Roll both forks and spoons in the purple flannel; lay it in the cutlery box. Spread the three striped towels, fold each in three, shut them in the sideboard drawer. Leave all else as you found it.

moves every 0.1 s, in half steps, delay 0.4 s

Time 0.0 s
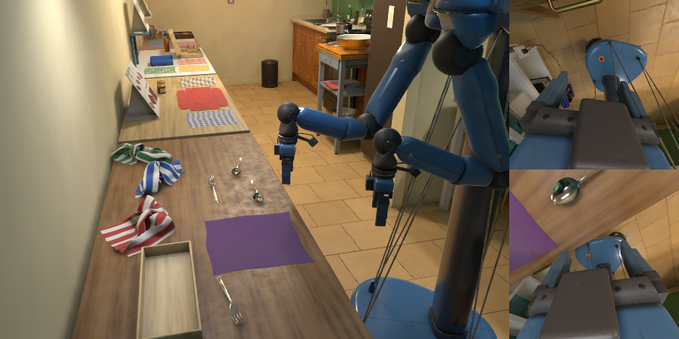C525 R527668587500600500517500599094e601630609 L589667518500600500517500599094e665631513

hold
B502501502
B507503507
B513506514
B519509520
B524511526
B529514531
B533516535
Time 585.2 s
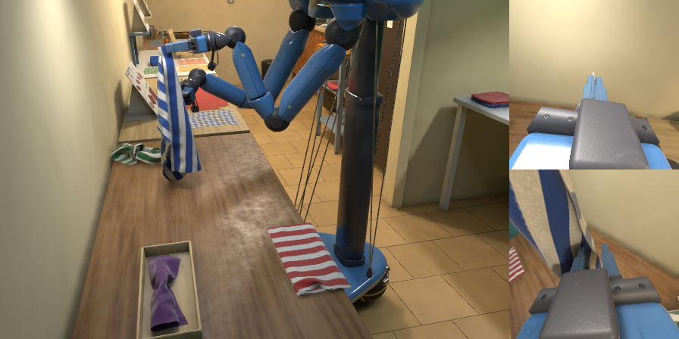C525 R418617619458534416411500545028e509628699 L426559612402510481480500598003e520624619

hold
hold
hold
hold
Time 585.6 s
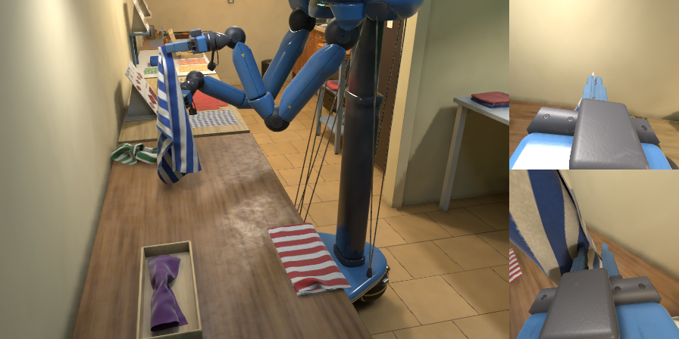C525 R416618616457534416411500545028e508627698 L426559612402510481480500598003e520624619

hold
hold
hold
hold
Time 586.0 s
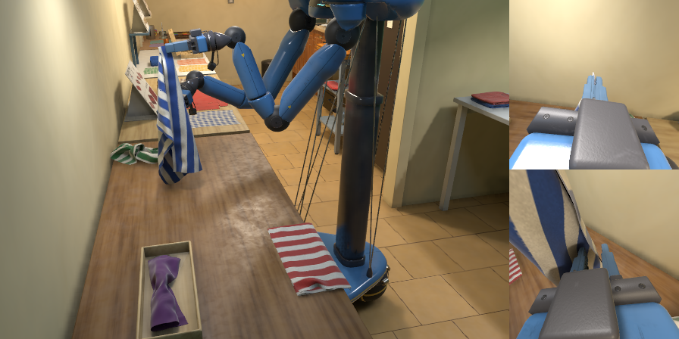C525 R416618617457534416411500545028e508627698 L426559612402510481480500598003e520624619

hold
hold
hold
hold
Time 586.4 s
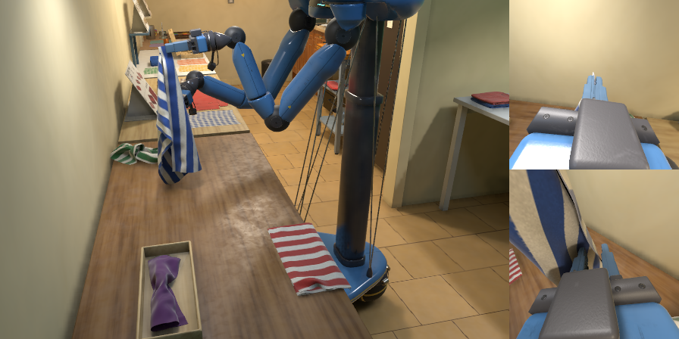C525 R416618617457534416411500545028e508627698 L426559612402510481480500598003e520624619

hold
R500500500502500501472
hold
R502498501500500500500
hold
R500500500
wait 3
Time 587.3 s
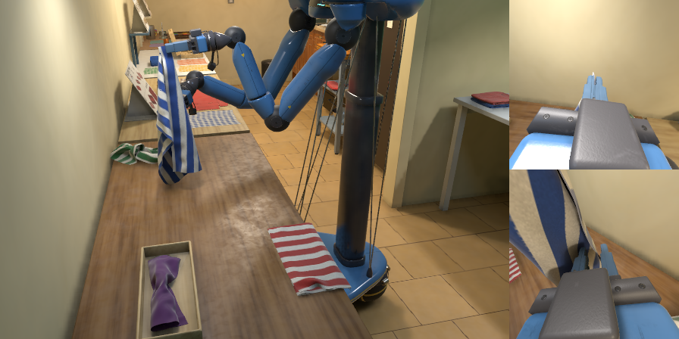C525 R416618617457534416411500545018e508627698 L426559612402510481480500598003e520624619

hold
hold
hold
hold
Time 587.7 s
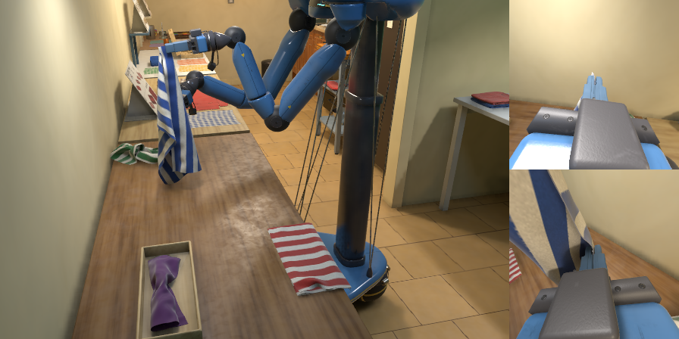C525 R416618617457534416411500545002e508627698 L426559612402510481480500598003e520624619

hold
hold
hold
hold
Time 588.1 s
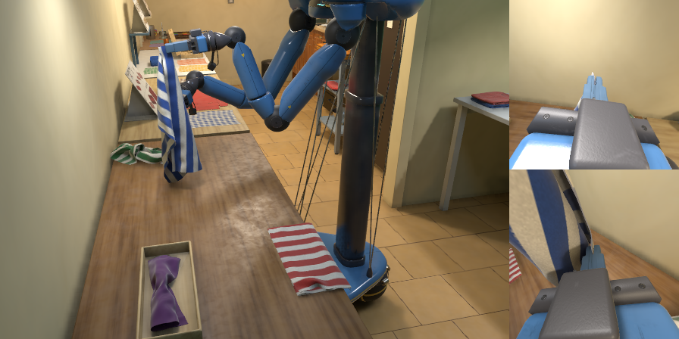C525 R416618617457534416411500545002e508627698 L426559612402510481480500598003e520624619

hold
hold
hold
hold
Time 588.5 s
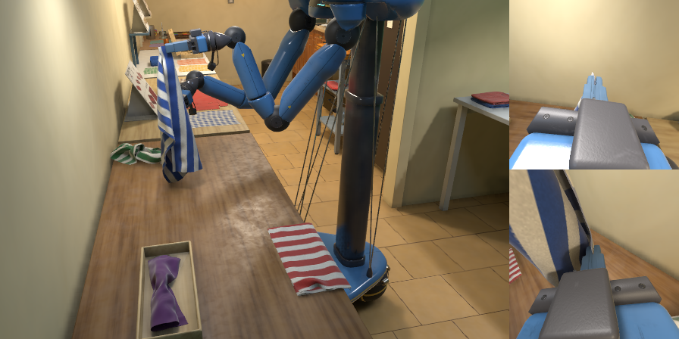C525 R416618617457534416411500545002e508627698 L426559612402510481480500598003e520624619

hold
hold
hold
hold
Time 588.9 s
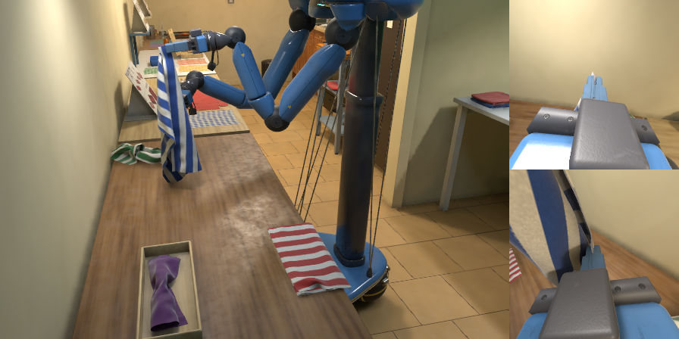C525 R416618617457534416411500545002e508627698 L426559612402510481480500598003e520624619

hold
hold
hold
hold
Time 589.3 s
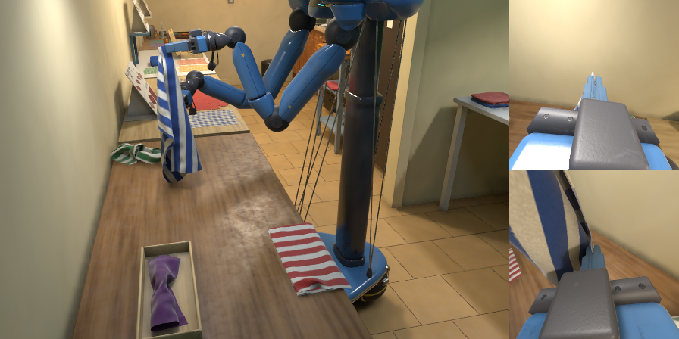C525 R416618617457534416411500545002e508627698 L426559612402510481480500598003e520624619

hold
hold
hold
hold
R500496507502500504500 L500500500
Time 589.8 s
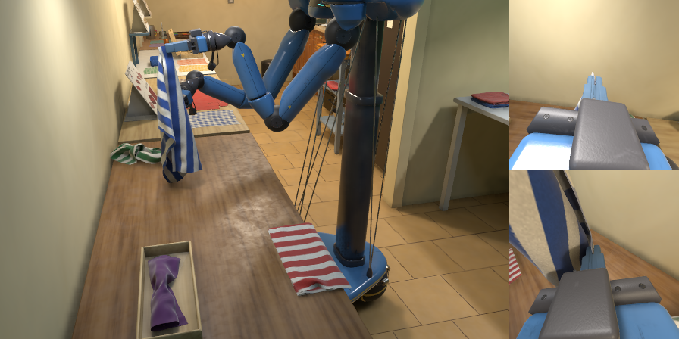C525 R416618617457534416411500545002e508627698 L426559612402510481480500598003e520624619

R500494517505502506500
R499490532510504513500
R498486543513506520500 L502502501
R495480554516508525500
R493476560520508527500 L502502501498500499500
R494474558521508528500 L502504501
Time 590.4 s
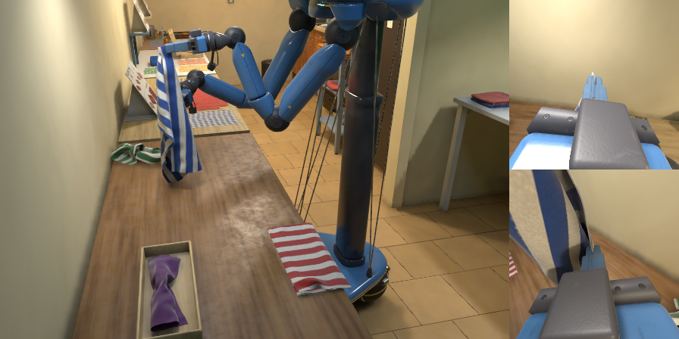C525 R416617620454535419412493547002e509628699 L426559612402510481480500598003e520624619

R494470555520510530500 L500504503
R495468554520510530500 L502502501
R497466550521508528500 L502504501501500498500
R498464549523508530500 L502504501
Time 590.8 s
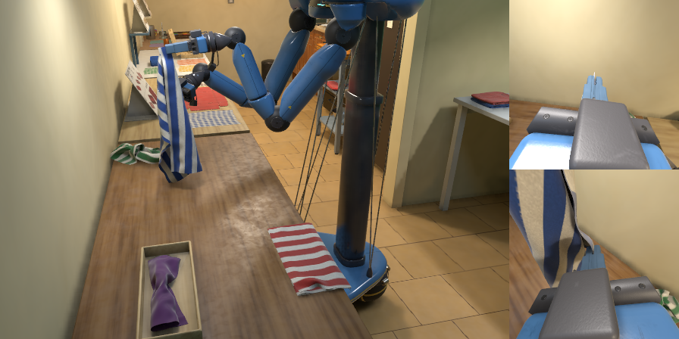C525 R415612633442536427419469549002e513631703 L426560613403511481480500598003e520624619

R498464546521510528500 L502504501
R499462542522510527500 L502504501
R501460538525510524500 L502504501
R501458538527510520500 L502504501
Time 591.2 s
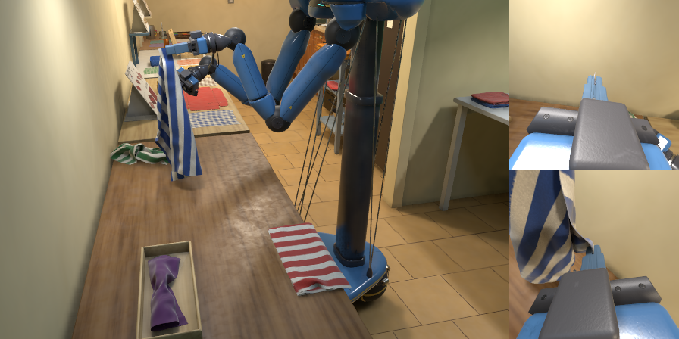C525 R414605643431533435430447547002e515632704 L426560613403512480480500598003e520624619

R502456537530510520500 L502504501500502497500
R502454537531512518500 L502504501
R504452535530512517500 L502504501
R505448534530512517500 L502506501
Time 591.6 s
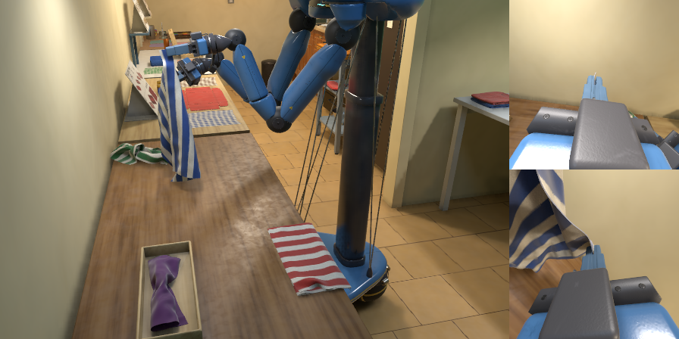C525 R414595654420530448447424538002e516633705 L426562613403512480480500598003e522625620

R504444531531512518500 L502506501
R506442529531510518500 L502504501
R507442528528510519500 L502504501
R506446522525510516500 L500506503
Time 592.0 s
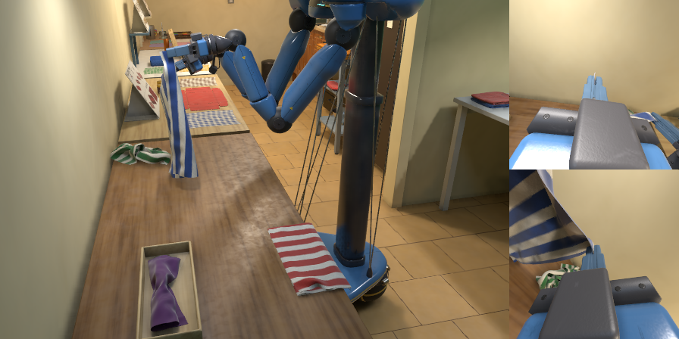C525 R415585662412529463461411522002e512631703 L427563613403513481481500598003e522625619

R507452518522508514500 L500506503501500498500
R505466514517506510500
R502478507511504506500 L502500501
R500490503
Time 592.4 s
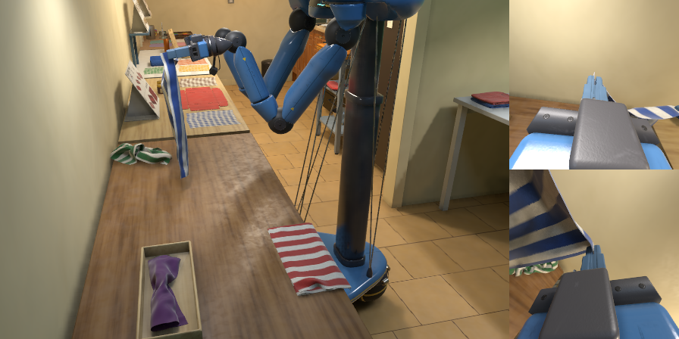C525 R416572668406524476475403504002e508627699 L427564614403513481481500598003e523626619

hold
hold
hold
hold
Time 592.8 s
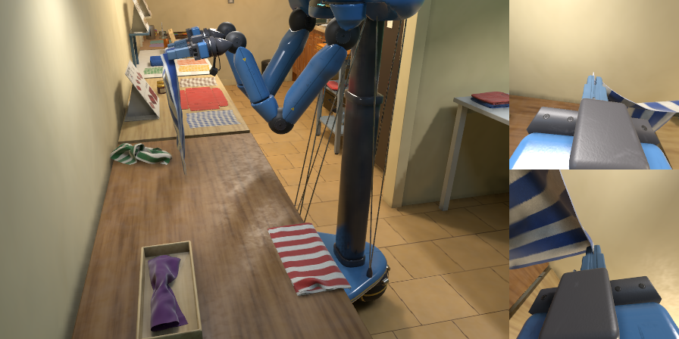C525 R417567670404521481479402496002e506626697 L427565614403514481481499598003e523626620

hold
hold
hold
hold
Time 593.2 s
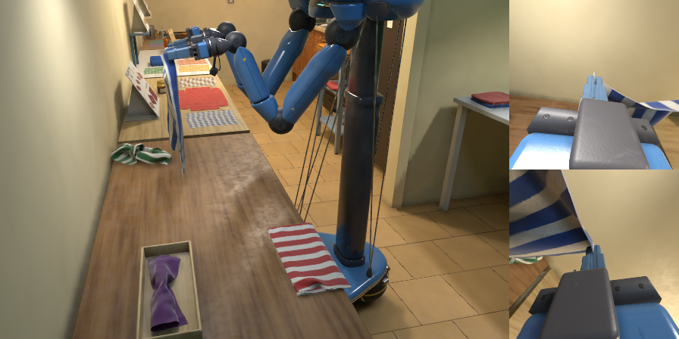C525 R417567670404521481479402496002e506626697 L427565614403514481481500598003e523626620

hold
hold
hold
hold
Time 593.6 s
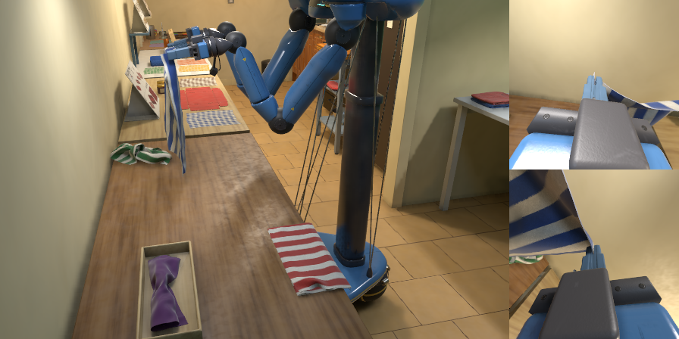C525 R417567670404521481479402496002e506626697 L427565614403514481481500598003e523626620

hold
hold
hold
hold
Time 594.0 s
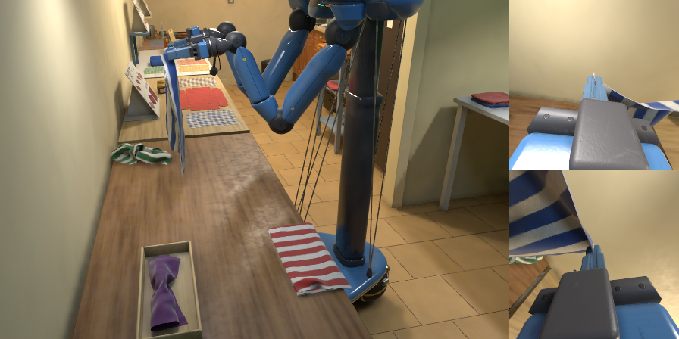C525 R417567670404521481479402496002e506626697 L427565614403514481481500598003e523626620

hold
hold
hold
hold
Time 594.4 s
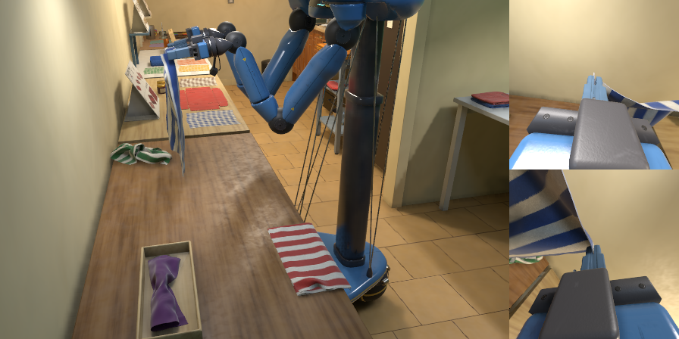C525 R417567670404521481479402496002e506626697 L427565614403514481481500598003e523626620

hold
hold
hold
hold
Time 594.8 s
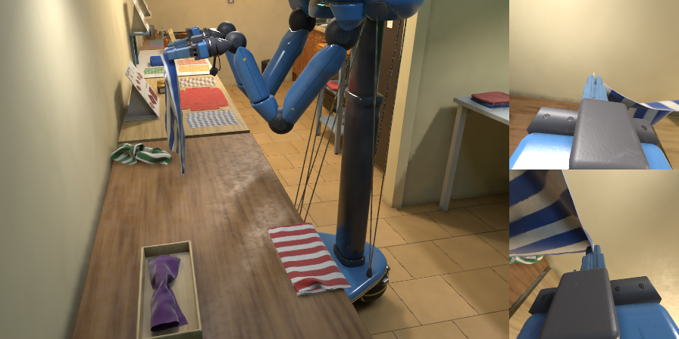C525 R417567670404521481479402496002e506626697 L427565614403514481481500598003e523626620

hold
hold
hold
hold
hold
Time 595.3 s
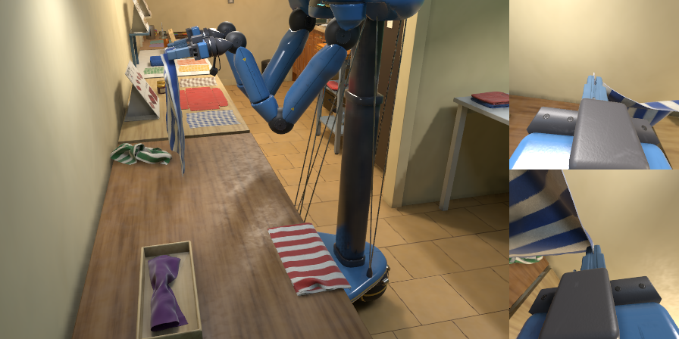C525 R417567670404521481479402496002e506626697 L427565614403514481481500598003e523626620

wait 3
B499500500
B496503500
B491507500
B485512500
B479516500
B474519499
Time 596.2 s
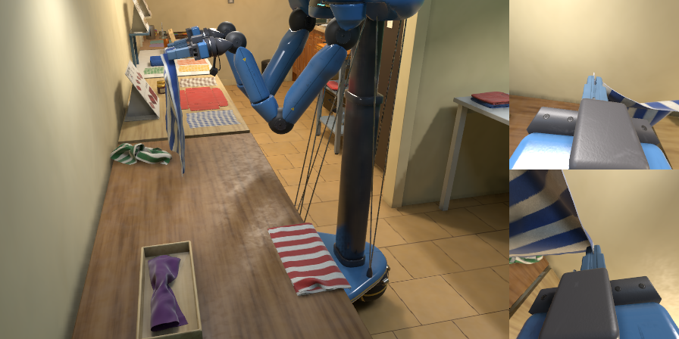C525 R417567670404521481479402496002e507626697 L427565614403514481481500598003e524626619

B470522499
B466526500
B463529500
B460531499
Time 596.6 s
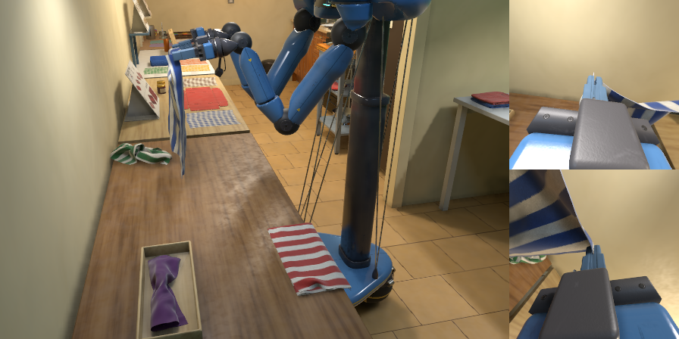C525 R425567666404521481479402496002e517626692 L435565610403514481481500598003e534626615

B457532499
B455534500
B454535500
B453535499
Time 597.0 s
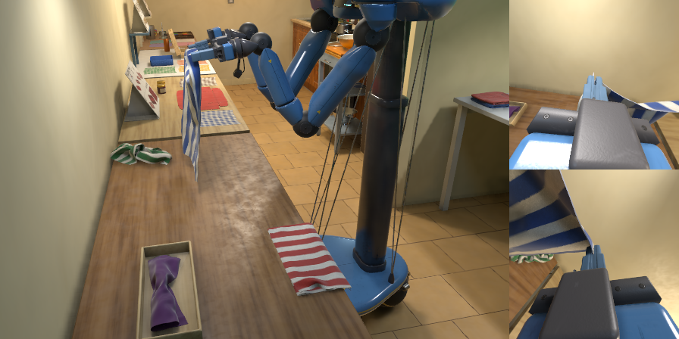C525 R443567657404521481479402496002e535626683 L453565602403514481481500598003e552626605

B453535499
B455535500
L500500500 B457534500
B458532500
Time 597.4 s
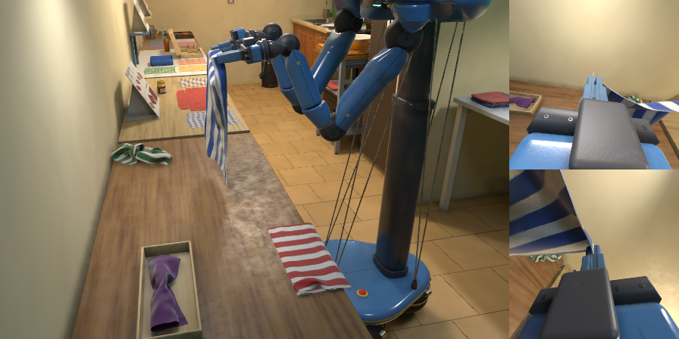C525 R464567648404521481479402496002e553626674 L473565592403514482481500598003e570626597

B460530499
B464527499
B468524500
B472521500
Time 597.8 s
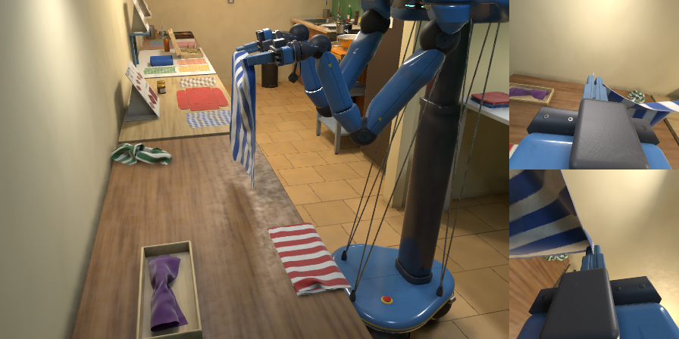C525 R487567637404521481479402496002e576626663 L496565581403514482481500598003e593626586

B477518500
B482514500
B488509500
B493505500
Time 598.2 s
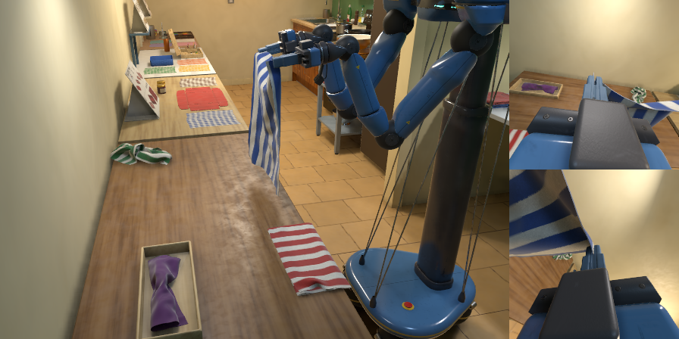C525 R506567628404521481479402496002e594626654 L515565572403514482482499598003e611626577

hold
hold
hold
hold
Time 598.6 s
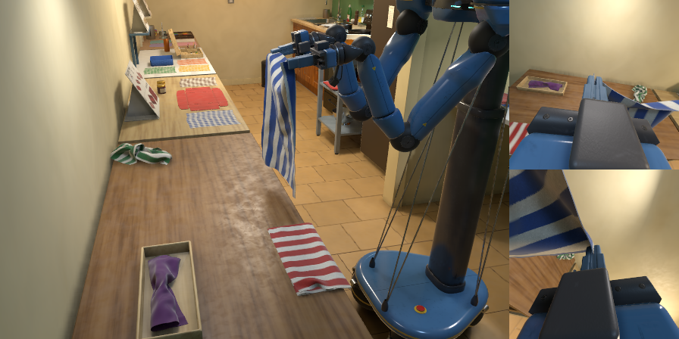C525 R516567622404521481479402496002e604626649 L525565567403514482482499598003e621626572

hold
hold
hold
hold
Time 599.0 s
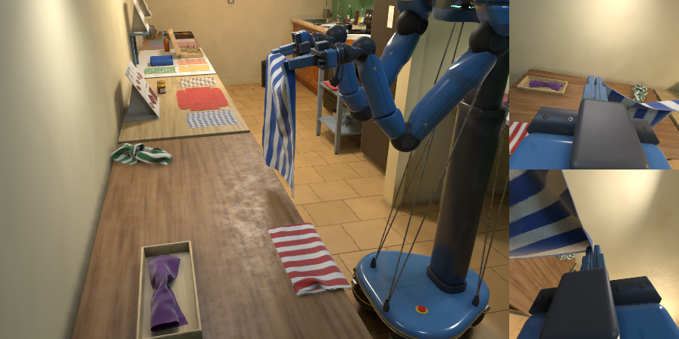C525 R515567623404521481479402496002e604626649 L524565567403514482482500598003e621626572

hold
hold
hold
hold
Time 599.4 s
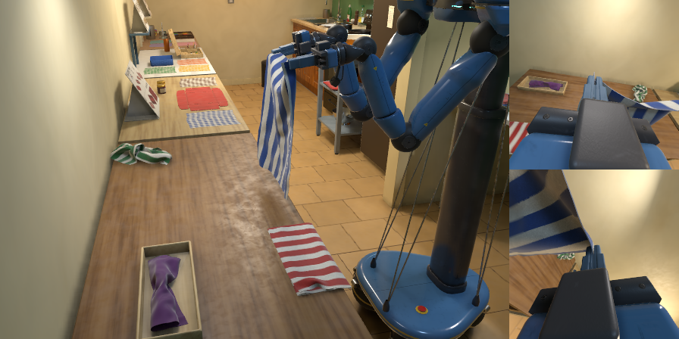C525 R515567623404521481479402496002e604626649 L525565567403514482482499598003e621626572

hold
hold
hold
hold
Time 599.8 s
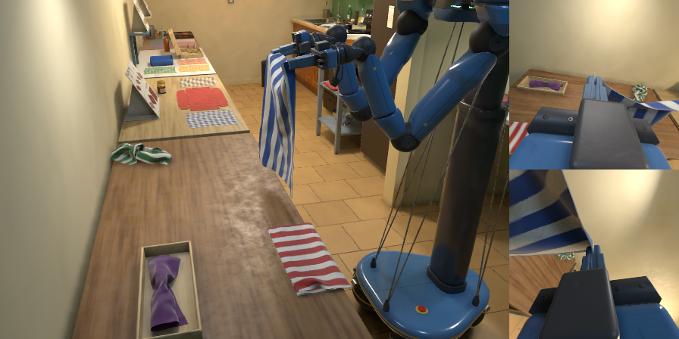C525 R515567623404521481479402496002e604626649 L525565567403514482482500598003e621626572

hold
hold
hold
hold
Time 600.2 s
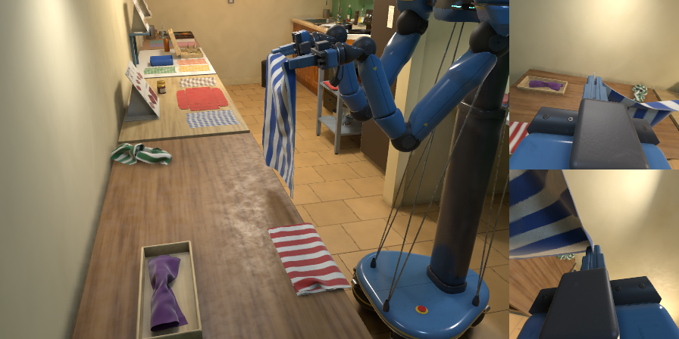C525 R515567623404521481479402496002e604626649 L525565567403514482482500598003e621626572

hold
hold
hold
hold
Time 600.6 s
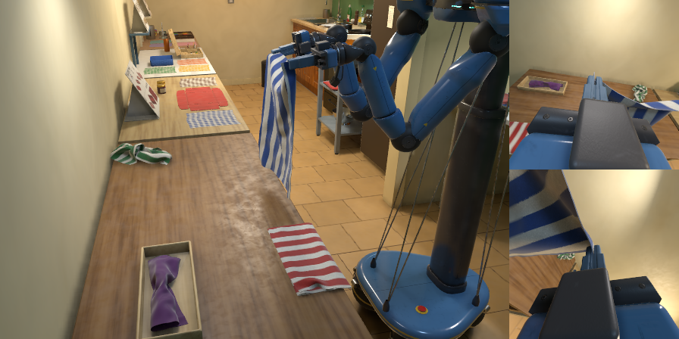C525 R515567623404521481479402496002e604626649 L525565567403514482482500598003e621626572

hold
hold
hold
hold
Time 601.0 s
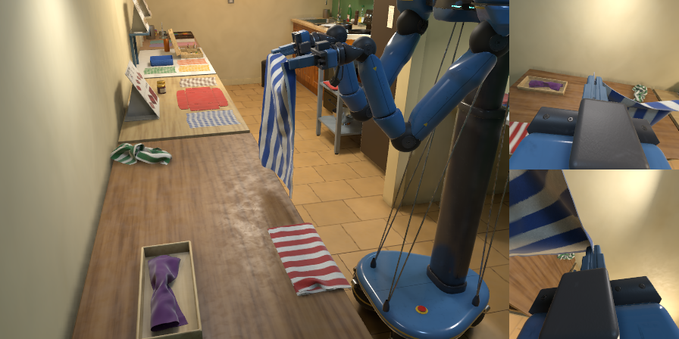C525 R515567623404521481479402496002e604626649 L525565567403514482482500598003e621626572

hold
hold
hold
hold
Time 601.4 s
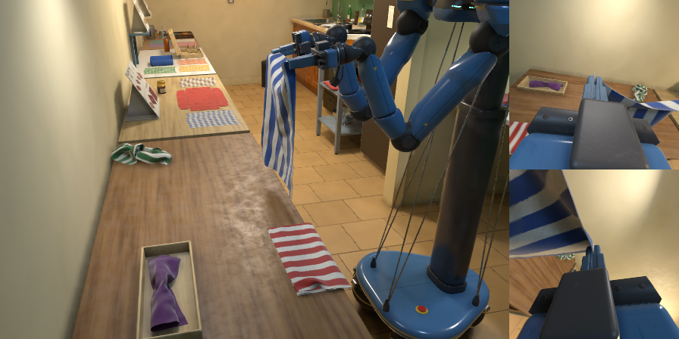C525 R515567623404521481479402496002e604626649 L525565567403514482482500598003e621626572

hold
hold
hold
R509500502 L509496502
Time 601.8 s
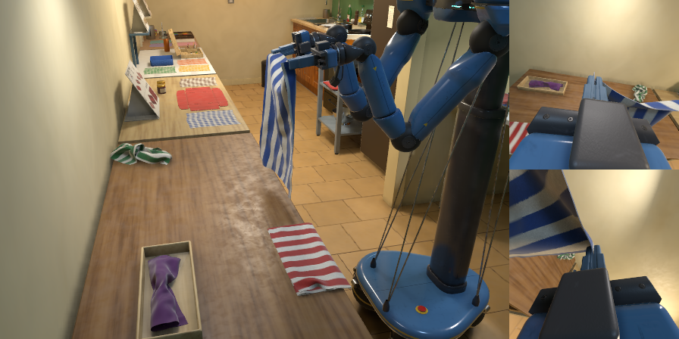C525 R515567623404521481479402496002e604626649 L525565567403514482482500598003e621626572

R520500503501500498500 L519494504500500497500
R538502506502500494500 L536492509500500493500
R550506510502500491500 L548488513502500491500
R552510511502500491500 L550492513502498491500
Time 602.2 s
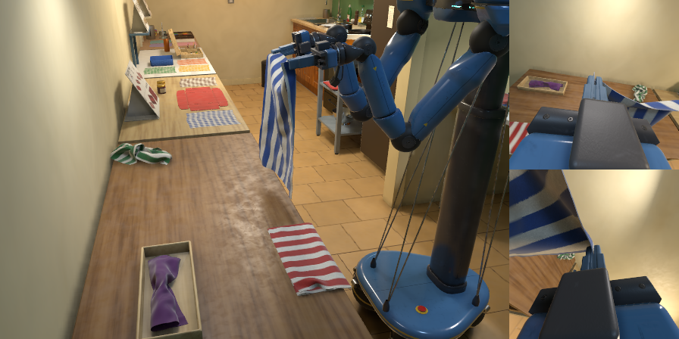C525 R516567623404521481479402496002e605626649 L525565567403514482482500598003e621626572

R546514509503500490500 L542498511501498488500
R529520504504500488500 L525508506502500487500
R512530501504500485500 L509520502504500485500
R504544501503500482500 L503536500502500484500
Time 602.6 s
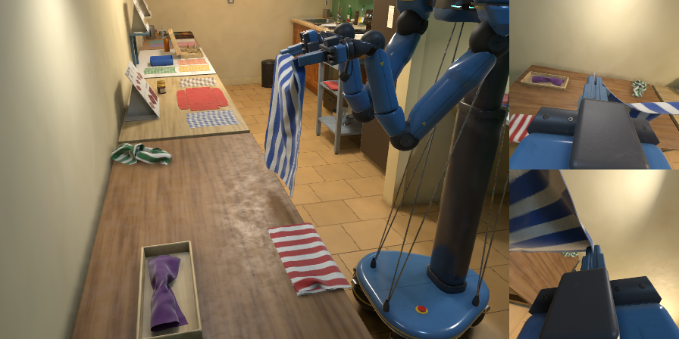C525 R524568624405526481475403496002e606627649 L533563569403519482481500598003e621626574

R504554501504500481500 L503552500502500484500
R506562502503500482500 L504564501504500485500
R508566503503500482500 L504570501504500485500
R506570502505500484500 L504576501502500484500
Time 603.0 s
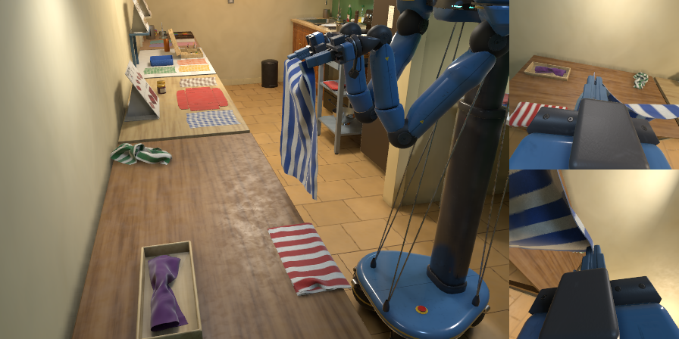C525 R530574625408535482465406494002e608628649 L538566570406529482481500598003e619625576

R504574501505498484500 L504582501502500484500
R504574501503498482500 L503582500504500485500
R504574501503500482500 L503578500504500485500
R504568501503500482500 L502572501502500484500
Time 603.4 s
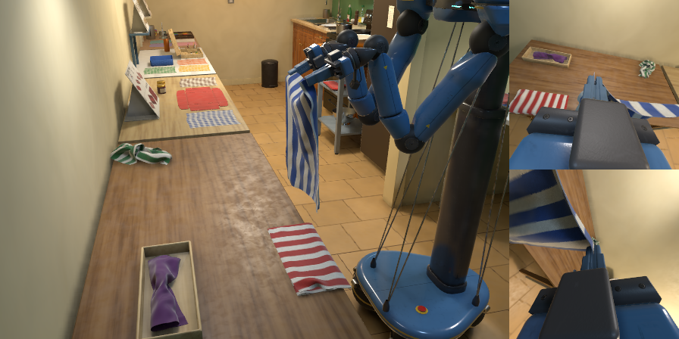C525 R531588626414548483453412491002e613631652 L539581570410540482481500598003e625628574

R503562500504500481500 L502568501503500482500
R500560500504500481500 L502564501503500482500
R500562500504500481500 L497562500502500484500
R498560499504500481500 L494562498504500485500
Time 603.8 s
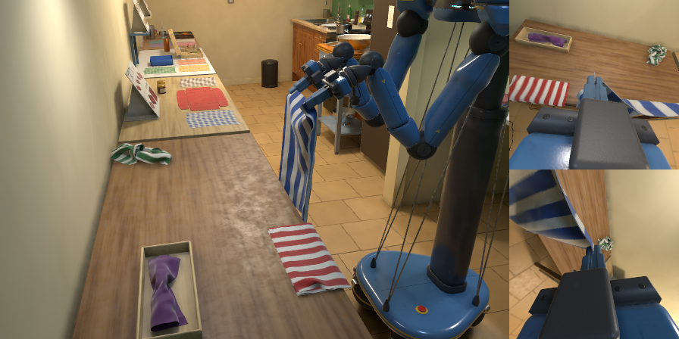C525 R532605626421559484442419488002e620634656 L539599570416551483481500598003e635633572

R496558499503500480500 L494562498505500484500
R493558500503500480500 L491562498503502482500
R493558500504500481500 L490562497503502482500
R491558498504500481500 L487560498503500482500
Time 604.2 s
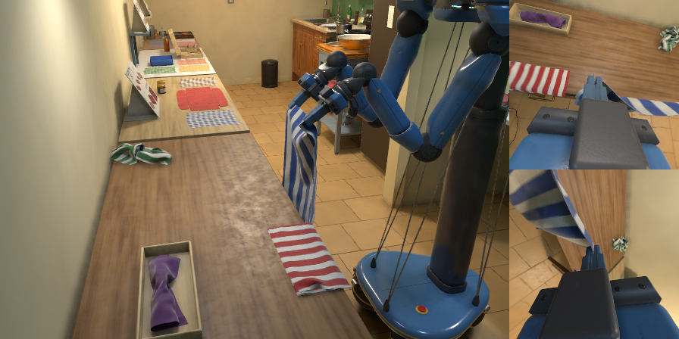C525 R532619626431571486431429486002e622635658 L539614570423562484480500598003e639635571

R491556498504500481500 L487560498502500484500
R491554498504500481500 L487560498504500485500
R490554497504500481500 L487558498504500485500
R490554497503500482500 L485554496504500485500
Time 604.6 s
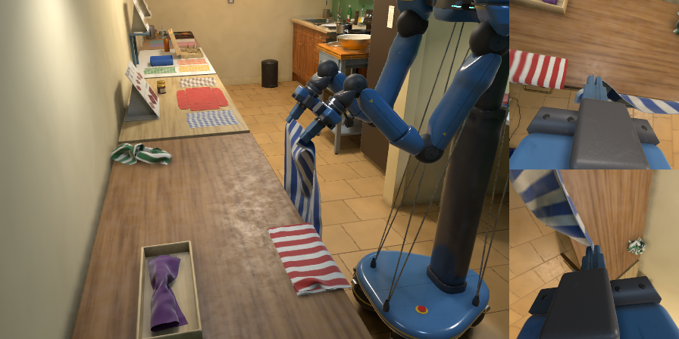C525 R530632626442581488421441484002e621635658 L537628570432572487481500598003e639635569

R488554496502500484500 L482554497502500487500
R485552496502500487500 L481554496502500491500
R482552497503500490500 L479554494502500491500
R480550497503500490500 L476552495502500491500
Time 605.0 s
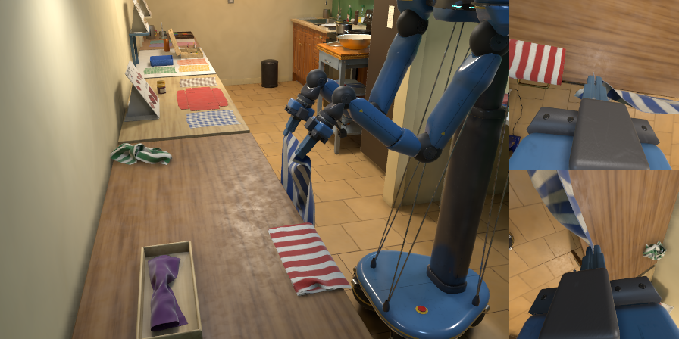C525 R528645625455589491413454483002e618634657 L534641569441580488481500598003e638635569

R476548495503500490500 L474550495502500491500
R475550494501500488500 L472550494502500491500
R472550494501500488500 L469550494500500493500
R471548496503500490500 L468550493500500493500
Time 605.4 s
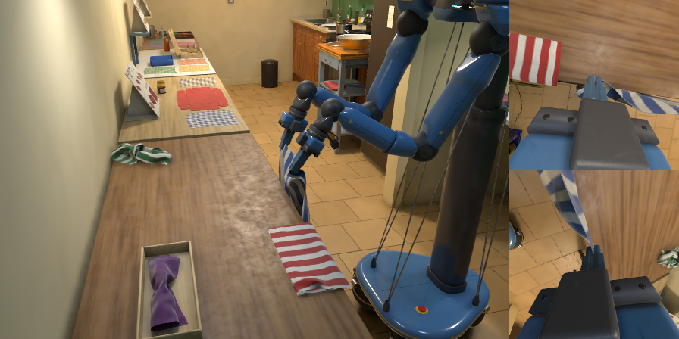C525 R523658624465593493408464482002e613632656 L528655568448585490481500598003e633633568

R471546496502500491500 L468548493503500492500
R472542494502500491500 L470542493503500492500
R476536495502500491500 L475534494500502493500
R484524495 L482524497
